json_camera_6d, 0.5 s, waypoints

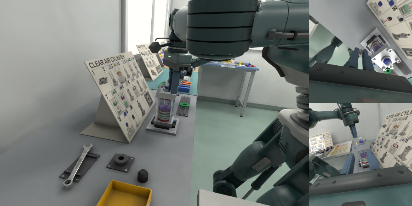R 114 -142 864, -32 33 -89, -95 -18 27, 34. L 61 -46 596, -8 93 37, -32 -38 87, 12. Base. Camera 1143, 7 -93 -37
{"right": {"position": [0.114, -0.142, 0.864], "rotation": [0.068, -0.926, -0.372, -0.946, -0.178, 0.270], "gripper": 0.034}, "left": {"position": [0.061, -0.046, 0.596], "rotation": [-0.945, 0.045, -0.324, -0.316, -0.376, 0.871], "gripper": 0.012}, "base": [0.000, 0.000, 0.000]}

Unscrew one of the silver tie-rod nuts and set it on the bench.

{"right": {"position": [0.114, -0.142, 0.864], "rotation": [0.067, -0.926, -0.372, -0.946, -0.178, 0.271], "gripper": 0.034}, "left": {"position": [0.046, 0.045, 0.567], "rotation": [-0.743, -0.302, 0.598, 0.664, -0.222, 0.714], "gripper": 0.000}, "base": [0.000, 0.000, 0.000]}
